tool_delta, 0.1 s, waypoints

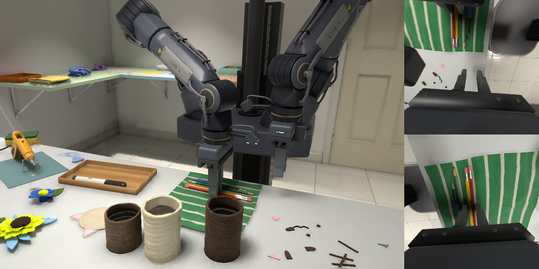R 36 350 641, 0 100 0, -40 0 -92, 19. L 184 294 632, 0 100 0, 40 0 92, 24. Base. Camera 1105, 0 32 95, 100 -1 0

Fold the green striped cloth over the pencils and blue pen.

R500500479500500500505 L499499500 B500500500
